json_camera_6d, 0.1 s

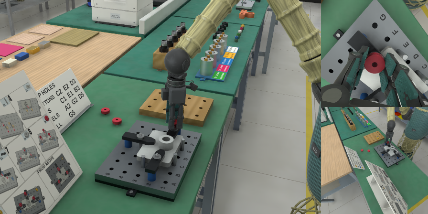R 50 51 1357, -3 88 48, 18 48 -86, 34. Base. Camera 815, 3 -88 -48
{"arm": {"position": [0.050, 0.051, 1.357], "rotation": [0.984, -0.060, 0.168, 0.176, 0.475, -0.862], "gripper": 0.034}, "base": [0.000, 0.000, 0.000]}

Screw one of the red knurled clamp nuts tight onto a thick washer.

{"arm": {"position": [0.052, 0.051, 1.358], "rotation": [0.959, 0.153, -0.237, -0.281, 0.460, -0.842], "gripper": 0.028}, "base": [0.000, 0.000, 0.000]}
